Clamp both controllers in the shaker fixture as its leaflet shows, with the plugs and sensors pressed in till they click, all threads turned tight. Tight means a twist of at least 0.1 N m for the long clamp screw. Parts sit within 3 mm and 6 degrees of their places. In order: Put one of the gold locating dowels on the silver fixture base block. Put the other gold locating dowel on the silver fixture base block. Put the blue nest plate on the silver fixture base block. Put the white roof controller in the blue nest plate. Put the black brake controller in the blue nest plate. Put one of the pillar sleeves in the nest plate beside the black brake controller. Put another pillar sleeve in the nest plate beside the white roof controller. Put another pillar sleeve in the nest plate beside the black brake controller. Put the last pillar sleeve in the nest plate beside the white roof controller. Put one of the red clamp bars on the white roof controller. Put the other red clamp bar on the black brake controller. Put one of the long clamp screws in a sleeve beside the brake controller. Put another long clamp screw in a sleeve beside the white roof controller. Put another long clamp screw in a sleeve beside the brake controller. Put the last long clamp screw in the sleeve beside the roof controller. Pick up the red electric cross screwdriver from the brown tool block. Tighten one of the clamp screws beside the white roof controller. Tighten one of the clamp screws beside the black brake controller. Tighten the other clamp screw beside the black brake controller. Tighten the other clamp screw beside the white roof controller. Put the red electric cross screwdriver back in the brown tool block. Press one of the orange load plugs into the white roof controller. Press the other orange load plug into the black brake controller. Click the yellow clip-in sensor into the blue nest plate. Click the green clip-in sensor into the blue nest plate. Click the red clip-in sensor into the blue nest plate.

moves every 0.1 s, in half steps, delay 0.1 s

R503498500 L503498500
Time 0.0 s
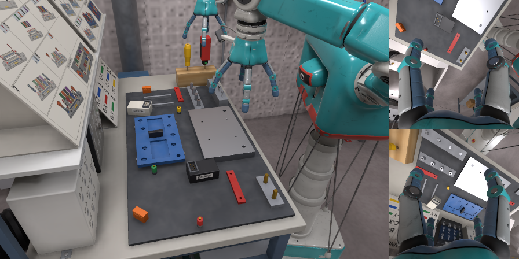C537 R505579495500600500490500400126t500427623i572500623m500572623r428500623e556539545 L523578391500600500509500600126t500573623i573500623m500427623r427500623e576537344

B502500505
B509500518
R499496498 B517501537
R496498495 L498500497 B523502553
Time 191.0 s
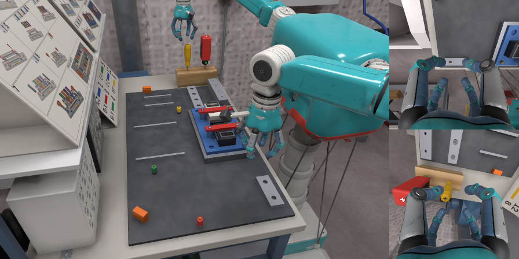C537 R482597549500600500410501544054t500466624i534500623m500534623r467500623e539554596 L533609376500600500417500555045t500529623i529500623m500471623r471500623e589552330

R417536461500560503500
R417534461500560503500
R419534460500560500500
R419534460501562502500
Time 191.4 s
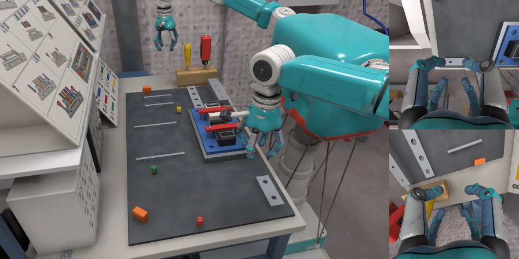C537 R463605540500600500440500580054t500466624i534500623m500534623r467500623e524558584 L533609376500600500417500555045t500529623i529500623m500471623r471500623e589552330

R418534463500562503500
R425542465500556503500
R439556470501546502500
R457572479501532502500
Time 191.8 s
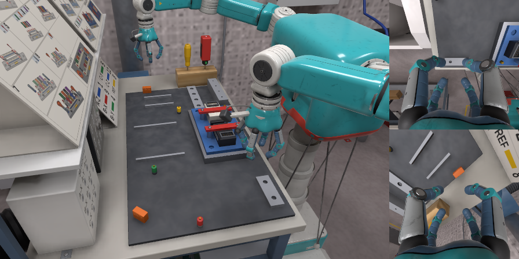C537 R446615531500600500481500598054t500466624i534500623m500534623r467500623e512564566 L533609376500600500417500555045t500529623i529500623m500471623r471500623e589552330

R481582491
R496576501498502501500
R501558502498500501500
R503534500
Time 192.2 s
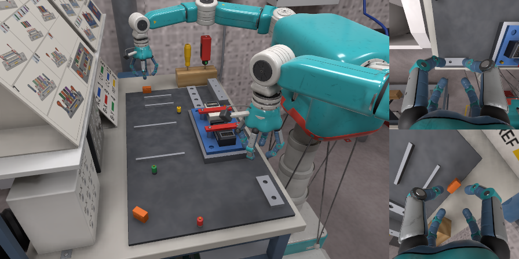C537 R441632530500600499491501600054t500466624i534500623m500534623r467500623e508573559 L533609376500600500417500555045t500529623i529500623m500471623r471500623e589552330

R503514500
hold
hold
R502496499
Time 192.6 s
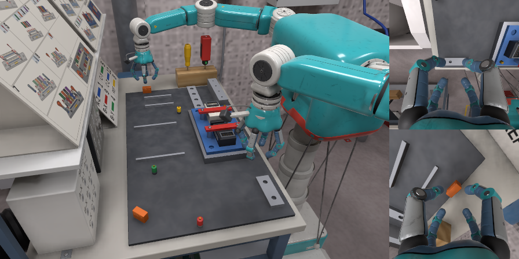C537 R441636530500600499491501600054t500466624i534500623m500534623r467500623e508576559 L533609376500600500417500555045t500529623i529500623m500471623r471500623e589552330

R502506499500498500500t500504499i496500499m500495499r503500500
R502524499500496500500t500513496i482500494m500482494r516500495
R503536500500496500500t500504499i495500499m500495499r504500500
R503538500500496500500t500512496i483500494m500483494r517500494
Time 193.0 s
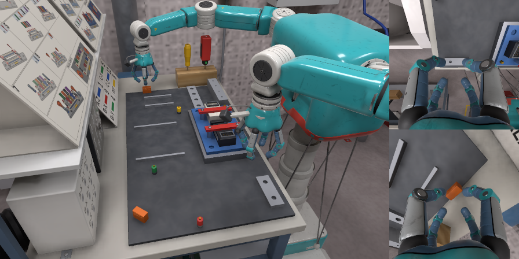C537 R441638530500600499489501599045t500471622i529500622m500528622r470500622e508577559 L533609376500600500417500555045t500529623i529500623m500471623r471500623e589552330

R503534500t500495502i507500503m500508503r494500503
R503530500
R503520500
R503518500i513500505r495500501
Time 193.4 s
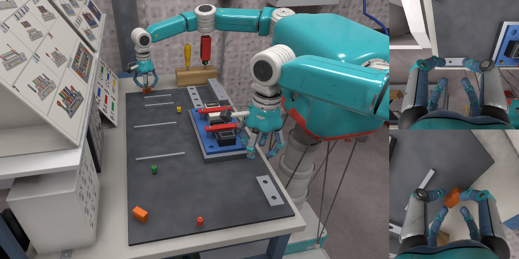C537 R441646529499600499488501599043t500471623i520500619m500527623r473500623e508581558 L533609376500600500417500555045t500529623i529500623m500471623r471500623e589552330

Ri515500505
Ri517500507
Ri520500507
Ri518500507
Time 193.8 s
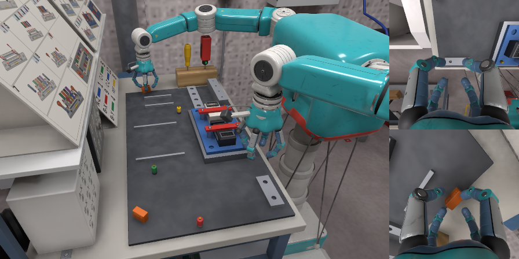C537 R441646529498600499488501599048t500470623i529500621m500531623r470500623e508581558 L533609376500600500417500555045t500529623i529500623m500471623r471500623e589552330

R506506501i507500502
R503472500i495500499
R503452500i491500498
R500450500502500499500i491500498
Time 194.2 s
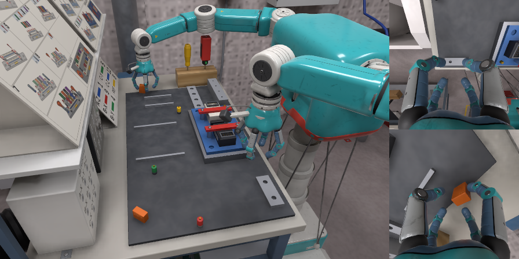C537 R442645530500600500488500599048t500470623i538500625m500531623r470500623e508581558 L533609376500600500417500555045t500529623i529500623m500471623r471500623e589552330

R500460500
R502476499
hold
R501496502
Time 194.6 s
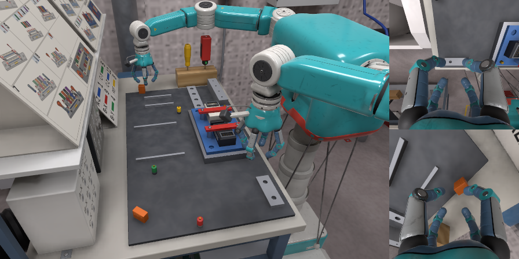C537 R442638529500600500487500599048t500470623i532500623m500531623r470500623e508577558 L533609376500600500417500555045t500529623i529500623m500471623r471500623e589552330

hold
Rt500505500i508500500m500494500r491500500
hold
hold
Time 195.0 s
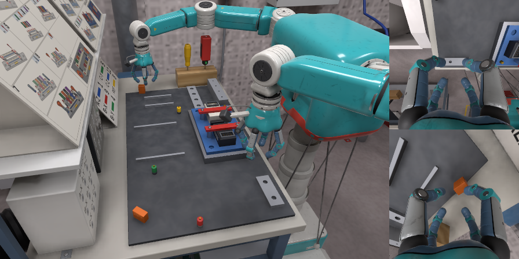C537 R441638530500600500488500599043t500472623i534500624m500529623r466500623e508577558 L533609376500600500417500555045t500529623i529500623m500471623r471500623e589552330

Rt500502500
hold
hold
hold
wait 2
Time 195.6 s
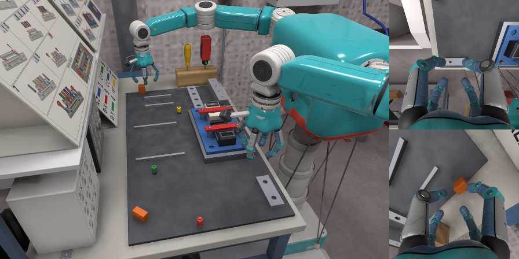C537 R441638530500600500488500599037t500475623i539500623m500525623r461500623e508577558 L533609376500600500417500555045t500529623i529500623m500471623r471500623e589552330

hold
R489496498500506503500
R478498497498512507500
R472498496499516508500
R473502497500516507500
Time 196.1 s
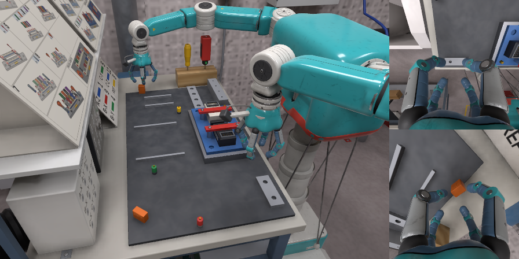C537 R439638529498600499492500600036t500475623i539500623m500525623r461500623e507578556 L533609376500600500417500555045t500529623i529500623m500471623r471500623e589552330

R483510497499510506500
R492522499
R498528501
R501526502
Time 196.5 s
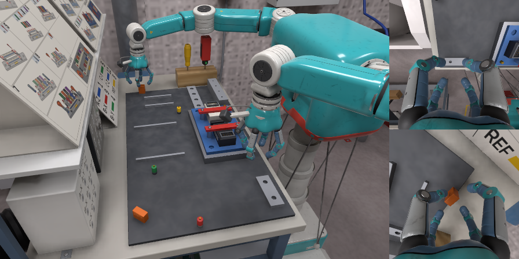C537 R434641528495600499500501600036t500475623i539500623m500525623r461500623e506580551 L533609376500600500417500555045t500529623i529500623m500471623r471500623e589552330

R503520500
R503516500
R502512499
R502508499
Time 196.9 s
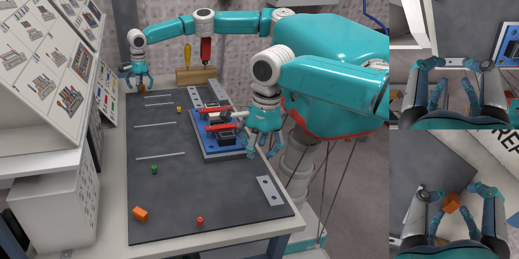C537 R434647529495600499500501600036t500475623i539500623m500525623r461500623e506583551 L533609376500600500417500555045t500529623i529500623m500471623r471500623e589552330

hold
R501498502
hold
hold
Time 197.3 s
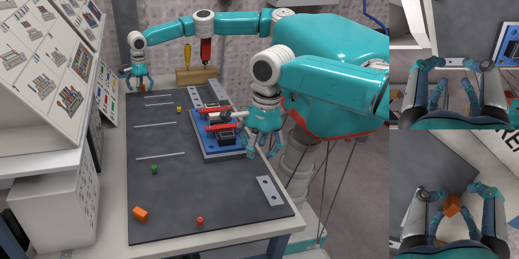C537 R434648528494600499500501600036t500475623i539500623m500525623r461500623e506584550 L533609376500600500417500555045t500529623i529500623m500471623r471500623e589552330

Rt500505501m500497501
hold
Rt500505501m500496501
Rt500505501m500496501
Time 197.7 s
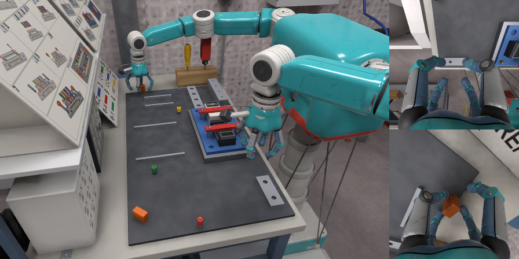C537 R434648528494600499500501600030t500479624i539500623m500523624r461500623e506584550 L533609376500600500417500555045t500529623i529500623m500471623r471500623e589552330

Rt500506500
Rt500507499m500496500
Rt500507499m500496500
Rt500505499m500495500
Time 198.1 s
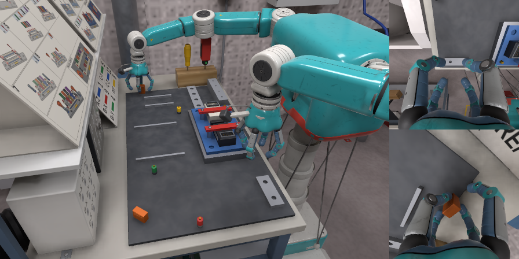C537 R434648528494600499500501600021t500485624i539500623m500520625r461500623e506584550 L533609376500600500417500555045t500529623i529500623m500471623r471500623e589552330

Rm500495499
Rt500503499m500494499
Rt500504498m500493498
Rt500506497m500494498
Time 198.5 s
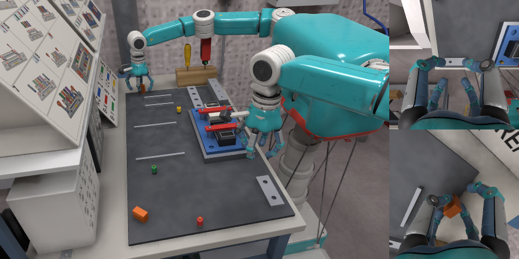C537 R434648528494600499500501600015t500488624i539500623m500517626r461500623e506584550 L533609376500600500417500555045t500529623i529500623m500471623r471500623e589552330

R503494500t500507496
R506476498t500507496
R513460498
R539468489500496500500e512466551
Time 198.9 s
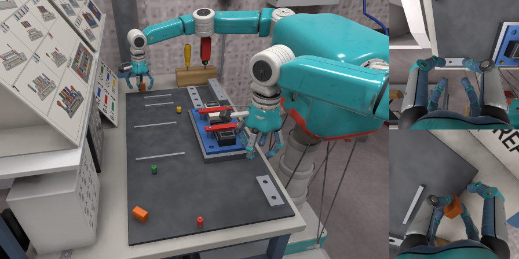C537 R435646528494600499500501600014t500490623i539500623m500518626r461500623e506583551 L533609376500600500417500555045t500529623i529500623m500471623r471500623e589552330

R567486480500492497500e517470564
R584494476500490497500e520474565
R590496474500490497500
R593496474499490496500
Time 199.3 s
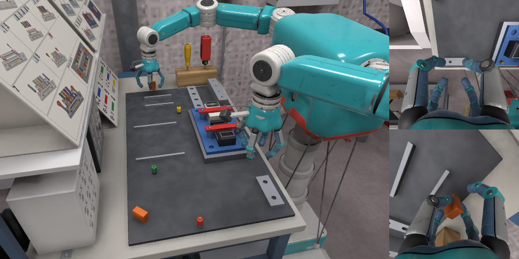C537 R449643524495600500494500600014t500491622i539500623m500518626r461500623e510576564 L533609376500600500417500555045t500529623i529500623m500471623r471500623e589552330

R592496473499490496500
R592496473499490496500
R592496473499490496500
R587498474500490497500
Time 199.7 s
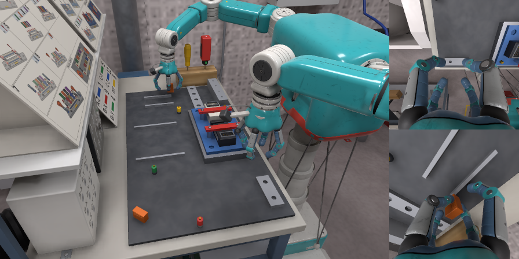C537 R470642518498600499486500599014t500491622i539500623m500518626r461500623e514572573 L533609376500600500417500555045t500529623i529500623m500471623r471500623e589552330

R581500475500490497500
R555512484
R525526494
R509522499499498498500
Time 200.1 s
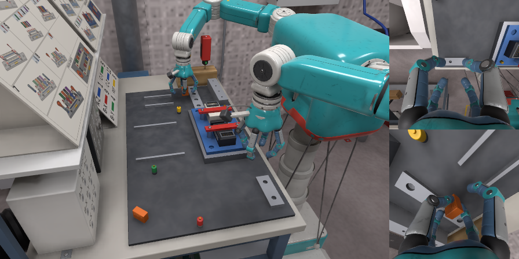C537 R484645514499600500481500598014t500491622i539500623m500518626r461500623e516572577 L533609376500600500417500555045t500529623i529500623m500471623r471500623e589552330

hold
hold
hold
R505500494514498502500
R507504490524496505500e478492459
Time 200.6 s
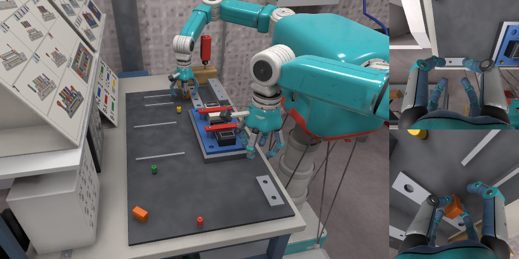C537 R484647514500600499480501598014t500491622i539500623m500518626r461500623e516573577 L533609376500600500417500555045t500529623i529500623m500471623r471500623e589552330

R509502491524496505500e479492458
R508498497521496505500e486496471
R510496503e494494485
R507492502e499490496
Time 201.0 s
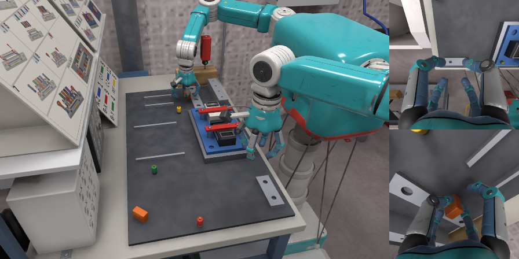C537 R486648512496599516478483596014t500491622i539500623m500518626r461500623e512572569 L533609376500600500417500555045t500529623i529500623m500471623r471500623e589552330

R508492501e501498502
R508490501
R510492503
R511492502
